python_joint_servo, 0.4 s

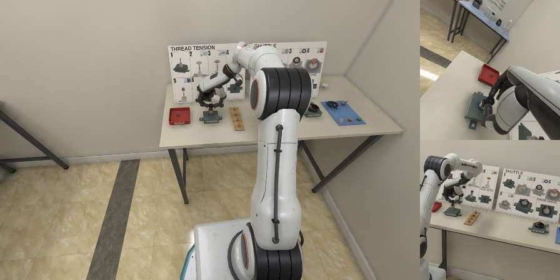R joints 6 35 75 15 83 -121, 703 64 78, 1 0 -100, 23 97 0, 11, tips 24 41 155, 25 84 157, 9 62 105, -14 57 93, -30 55 84. Torso joints 440. Camera 19 148 642, 64 -8 -77, -12 -99 0
arm.servo_j([0.112, 0.605, 1.302, 0.270, 1.457, -2.115])
arm.gripper.move(0.011)
arm.move_thumb(0.024, 0.041, 0.155)
arm.move_index(0.025, 0.084, 0.157)
arm.move_middle(0.009, 0.062, 0.105)
arm.move_ring(-0.014, 0.057, 0.093)
arm.move_little(-0.030, 0.055, 0.084)
torso.move(0.440)

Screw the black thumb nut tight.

arm.servo_j([0.100, 0.456, 1.532, 0.419, 1.080, -1.714])
arm.gripper.move(0.000)
arm.move_thumb(0.025, 0.052, 0.151)
arm.move_index(0.027, 0.074, 0.152)
arm.move_middle(0.009, 0.062, 0.097)
arm.move_ring(-0.014, 0.057, 0.086)
arm.move_little(-0.029, 0.057, 0.078)
